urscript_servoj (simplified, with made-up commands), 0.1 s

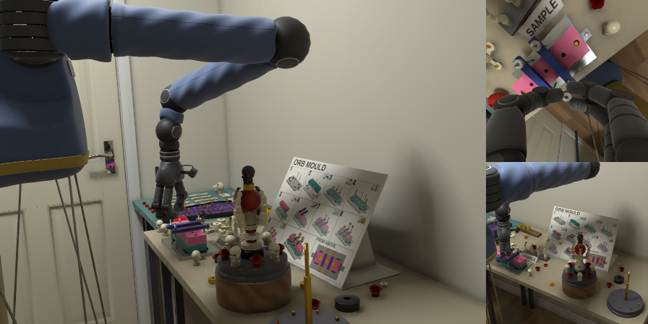R joints 87 12 -113 130 -69 -19 -20, 417 62 114, -1 7 -100, -70 -71 -4, 5, tips 0 -17 159, 15 8 159, -15 15 161. Torso joints 838. Base. Camera 53 -1442 505, 37 92 -15, 92 -38 -5
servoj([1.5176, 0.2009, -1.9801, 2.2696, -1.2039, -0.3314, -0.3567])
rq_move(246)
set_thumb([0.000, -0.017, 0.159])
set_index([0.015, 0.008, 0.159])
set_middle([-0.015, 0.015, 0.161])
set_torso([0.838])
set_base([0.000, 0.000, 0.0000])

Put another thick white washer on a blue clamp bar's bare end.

servoj([1.5130, 0.2232, -1.9897, 2.2642, -1.1984, -0.3449, -0.3854])
rq_move(255)
set_thumb([0.000, -0.014, 0.158])
set_middle([-0.015, 0.010, 0.159])
set_base([0.000, 0.000, 0.0001])
